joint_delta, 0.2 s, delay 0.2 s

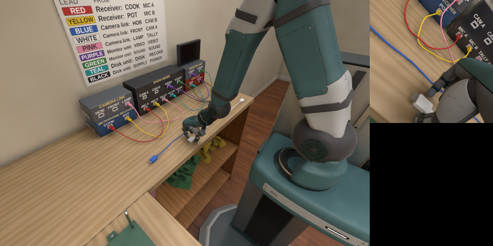R joints 95 25 144 -27 -6, 38 -392 16, -6 0 -100, -1 -100 0, 19, tips 15 23 124, 15 71 125, 6 43 74. Torso joints 650. Base. Camera 479 -41 540, -59 -52 -62, -66 75 0

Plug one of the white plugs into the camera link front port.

R499499500500501490t500507500i500492500m500500500
